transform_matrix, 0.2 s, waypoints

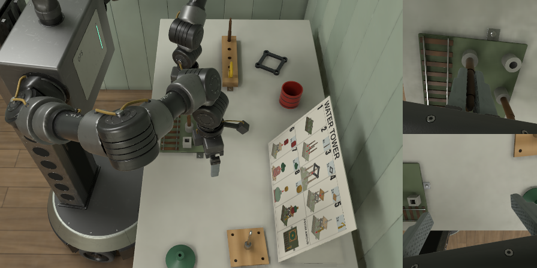R 509 -210 993, 0 0 -100, 35 -94 0, 110. L 397 105 858, 0 0 -100, 100 0 0, 10. Base. Camera 582 -835 1989, -9 57 -82, 99 14 0
right matrix: 0.937 0.349 0.000 0.509 0.349 -0.937 -0.001 -0.210 -0.001 0.001 -1.000 0.993; gripper: 0.110
left matrix: 0.000 1.000 0.004 0.397 1.000 0.000 0.004 0.105 0.004 0.004 -1.000 0.858; gripper: 0.010
base: 0.000 0.000 0.000

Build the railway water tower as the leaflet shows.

right matrix: 0.937 0.349 -0.001 0.510 0.349 -0.937 -0.001 -0.210 -0.001 0.001 -1.000 0.992
left matrix: 0.000 1.000 0.004 0.397 1.000 0.000 -0.004 0.105 -0.004 0.004 -1.000 0.856; gripper: 0.029
